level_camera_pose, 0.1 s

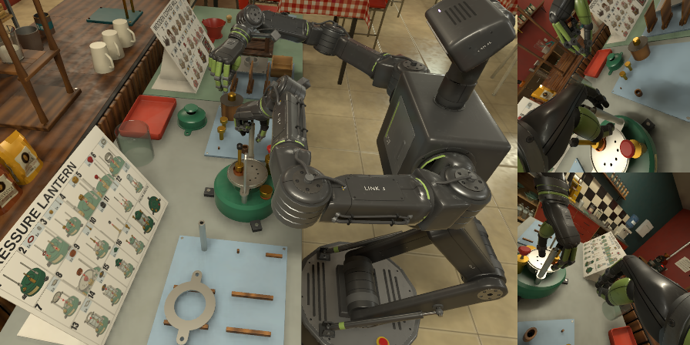R -73 556 903, -18 92 -34, -43 -38 -81, 0, tips 15 42 123, 24 50 125, 6 50 125, -10 41 60, -21 40 55. L 13 629 781, -3 100 2, 77 4 -64, 33, tips 15 -23 124, 23 -70 125, 6 -71 125, -10 -40 64, -21 -40 58. Base. Camera 808, 4 71 71, 100 -5 0
R482639476482592466457462419000t500500500i500500500m500500500r500500500l500500500 L503657445497600502577504436033t500500500i500500500m500500500r500500500l500500500 B500500500

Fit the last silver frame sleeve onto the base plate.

R482639476482592466457462418000t501503499i500499500m500499500l500501500 L503651445497600502577504436033r500500502l501501502
